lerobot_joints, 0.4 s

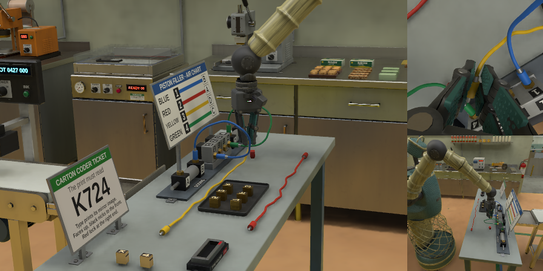R joints 139 2 22 99 -23 -45 77, 757 -52 90, 1 -1 -100, 70 71 0, 13. Torso joints 537. Camera -44 1609 617, 48 -84 -27, -87 -49 -3
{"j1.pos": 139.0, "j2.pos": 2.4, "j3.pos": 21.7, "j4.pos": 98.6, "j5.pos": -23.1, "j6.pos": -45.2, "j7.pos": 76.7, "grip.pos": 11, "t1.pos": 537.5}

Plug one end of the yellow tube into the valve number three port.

{"j1.pos": 137.9, "j2.pos": 6.0, "j3.pos": 24.6, "j4.pos": 100.4, "j5.pos": -30.1, "j6.pos": -45.3, "j7.pos": 64.7, "grip.pos": 0, "t1.pos": 537.3}
